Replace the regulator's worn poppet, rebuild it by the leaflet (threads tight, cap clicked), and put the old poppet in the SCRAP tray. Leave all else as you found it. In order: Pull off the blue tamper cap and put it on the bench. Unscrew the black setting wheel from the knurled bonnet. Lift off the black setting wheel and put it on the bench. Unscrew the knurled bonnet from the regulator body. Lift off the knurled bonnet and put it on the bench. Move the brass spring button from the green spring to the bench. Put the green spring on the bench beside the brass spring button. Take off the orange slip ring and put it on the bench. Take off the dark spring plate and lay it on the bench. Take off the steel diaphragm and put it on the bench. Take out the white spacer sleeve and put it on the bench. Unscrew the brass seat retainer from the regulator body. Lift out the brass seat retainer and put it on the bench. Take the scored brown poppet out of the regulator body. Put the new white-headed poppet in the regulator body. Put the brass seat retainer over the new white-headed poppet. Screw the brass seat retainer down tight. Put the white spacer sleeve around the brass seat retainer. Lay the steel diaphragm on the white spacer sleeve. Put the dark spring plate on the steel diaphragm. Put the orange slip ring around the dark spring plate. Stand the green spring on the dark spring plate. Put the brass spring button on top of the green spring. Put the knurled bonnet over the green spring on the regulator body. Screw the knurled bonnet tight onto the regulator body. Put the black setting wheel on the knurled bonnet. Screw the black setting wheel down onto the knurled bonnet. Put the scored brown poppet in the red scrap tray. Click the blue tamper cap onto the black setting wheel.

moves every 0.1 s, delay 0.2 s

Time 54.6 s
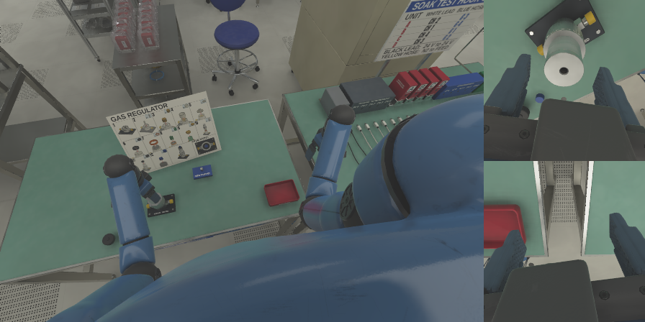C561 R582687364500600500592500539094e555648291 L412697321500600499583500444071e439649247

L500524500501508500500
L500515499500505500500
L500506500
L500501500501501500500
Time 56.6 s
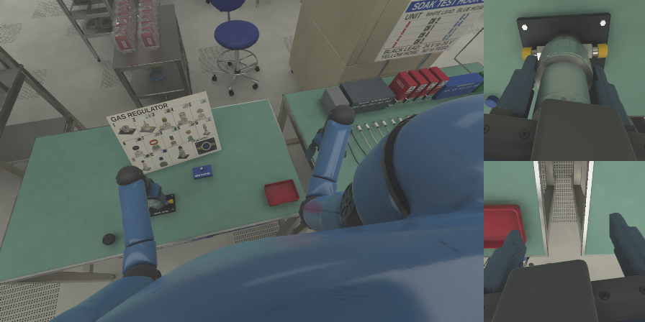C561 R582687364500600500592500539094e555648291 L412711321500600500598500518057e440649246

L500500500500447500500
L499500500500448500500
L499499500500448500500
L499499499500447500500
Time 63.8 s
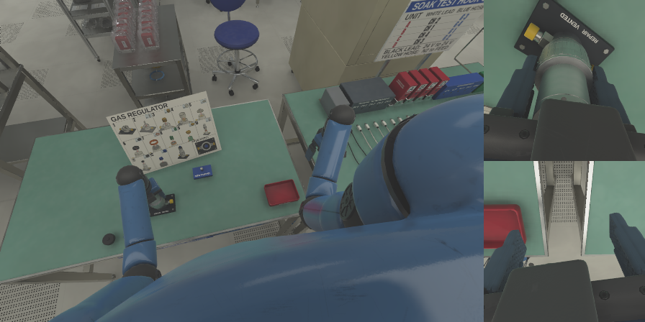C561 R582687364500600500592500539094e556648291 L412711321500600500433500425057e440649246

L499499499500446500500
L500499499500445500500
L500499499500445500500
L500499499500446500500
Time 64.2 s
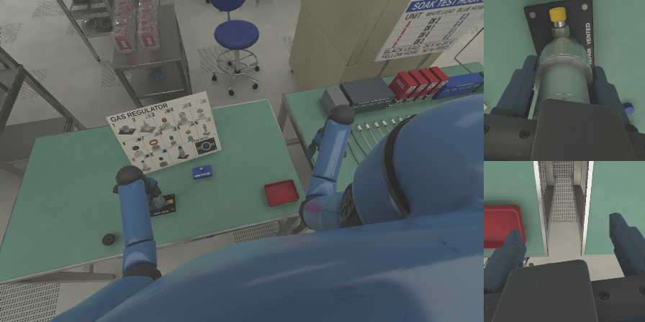C561 R582687364500600500592500539094e555648291 L412711321500600500510500401057e439649246

L500499499500446500500
L500499499500445500500
L500499499500446500500
L500499499500446500500
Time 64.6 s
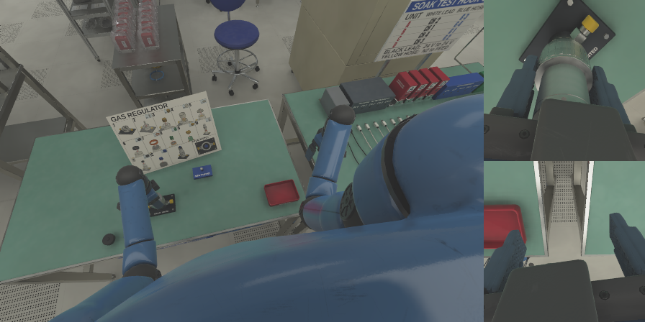C561 R582687364500600500592500539094e556648291 L412711321500600500586500449057e440649246

L500499499500446500500
L500499499500445500500
L500499499500445500500
L500499499500446500500
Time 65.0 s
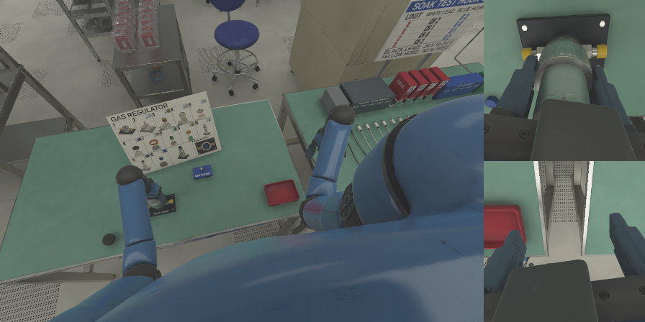C561 R582687364500600500592500539094e556648291 L412711321500600500598500520057e440649246

L500499499500445500500
L500499499500445500500
L500499499500446500500
L500499499500446500500
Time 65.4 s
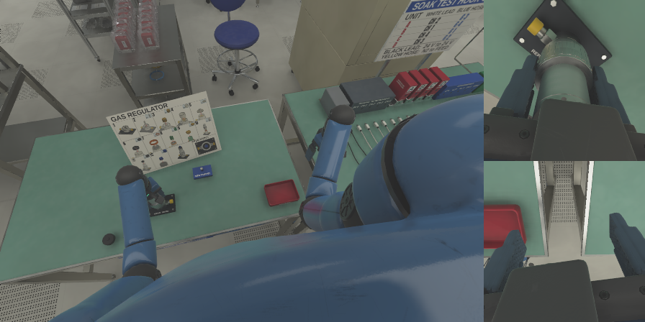C561 R582687364500600500592500539094e556648291 L412711321500600500551500586057e440649246

L500499499500445500500
L500498499500445500500
L500498499500446500500
L500498499500446500500
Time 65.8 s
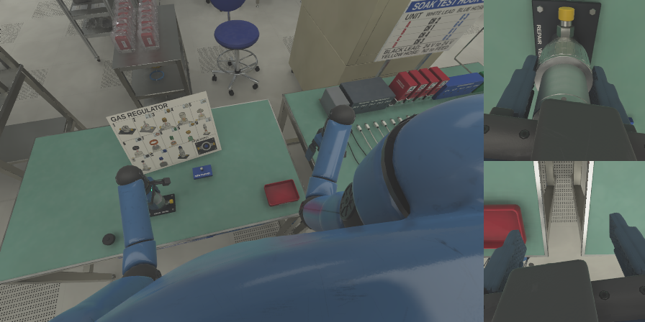C561 R582687364500600500592500539094e556648291 L412711321500600500471500596057e440649246

L500498499500445500500
L500498500500445500500
L500498500500446500500
L500498500500451500500
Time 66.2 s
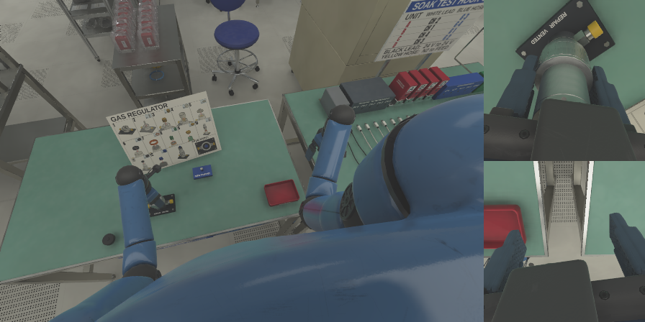C561 R582687364500600500592500539094e556648291 L412710321500600500409500542057e440649246

L500498500500471500500
L500498500500491500500
hold
hold
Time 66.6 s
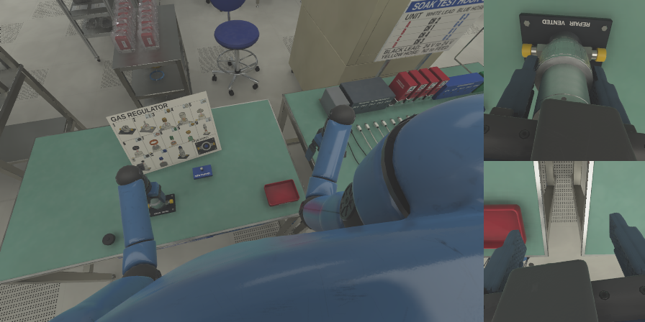C561 R582687364500600500592500539094e556648291 L412710321500600500401500487057e440649246

L500498500500500500511
hold
hold
hold
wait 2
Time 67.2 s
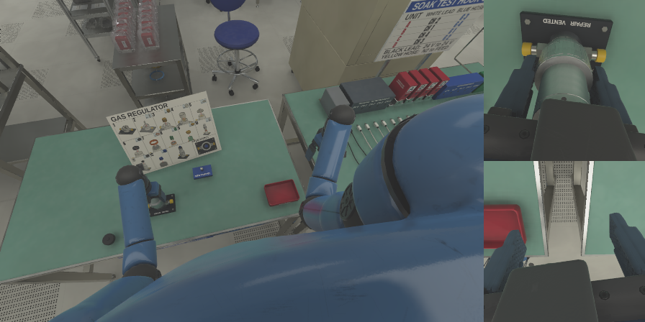C561 R582687364500600500592500539094e556648291 L412710321500600500401500487068e440649246

L500501499500505500500
L500501499500525500500
L500500499500545500500
L500500500500553500500
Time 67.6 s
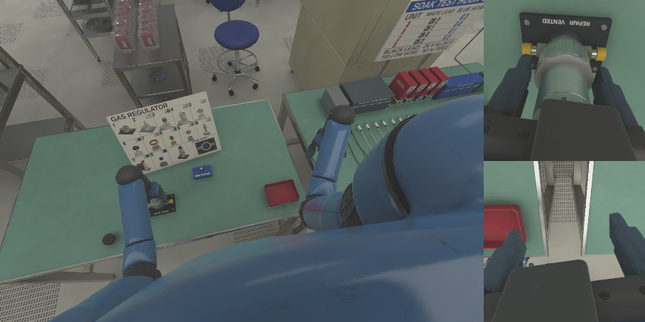C561 R582687364500600500592500539094e556648291 L412710321500600500401500513068e440649246

L500500500500554500500
L500499500500554500500
L500499500500555500500
L500500499500555500500
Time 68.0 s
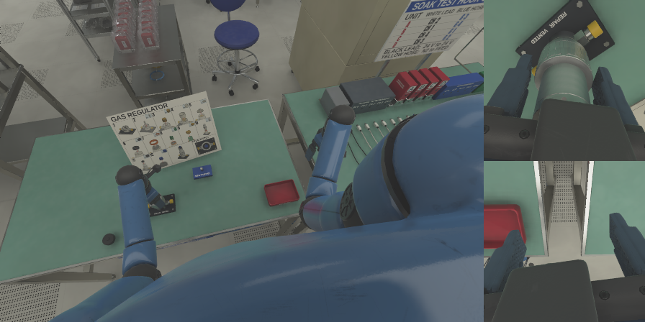C561 R582687364500600500592500539094e555648291 L412710321500600500435500576068e440649246

L500500499500554500500
L500500500500554500500
L500500500500554500500
L500500500500554500500
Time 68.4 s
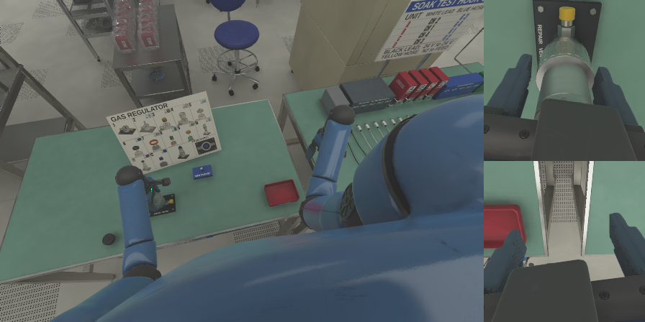C561 R582687364500600500592500539094e555648291 L412710321500600500512500599068e440649246

L500500500500554500500
L500499500500554500500
L500499500500555500500
L500500500500555500500
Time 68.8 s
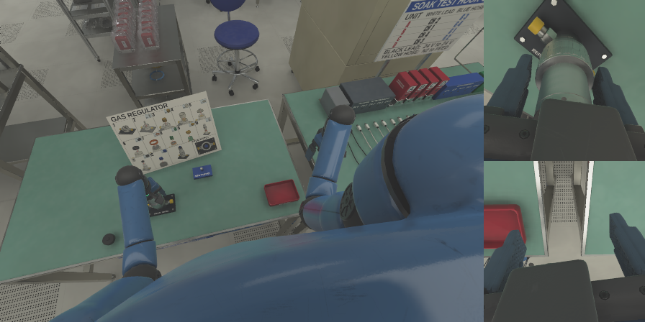C561 R582687364500600500592500539094e555648291 L412710321500600500582500558068e440649246

L500500500500554501500
L500500500500554501500
L500500499499554500500
L500500500499554500500
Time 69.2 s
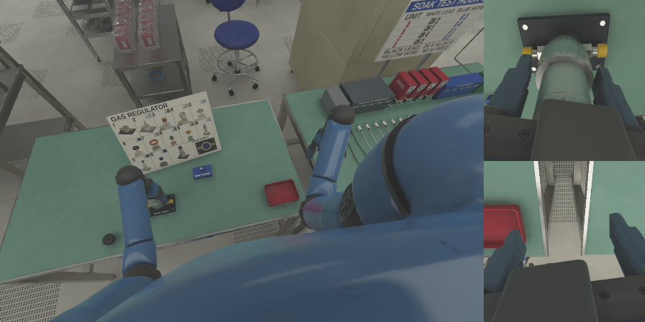C561 R582687364500600500592500539094e556648291 L412710321500600500598500478068e440649246

L500500500500555500500
L500500500500555500500
L500500499500554500500
L500499500500554500500
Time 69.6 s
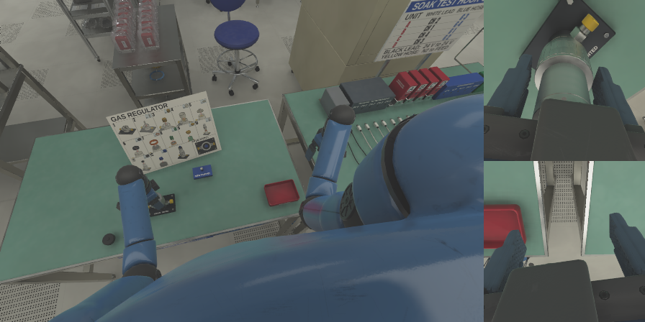C561 R582687364500600500592500539094e556648291 L412710321500600500549500413068e440649246

L500499500500555500500
L500500500500554500500
L500500500500554500500
L500500500500554500500
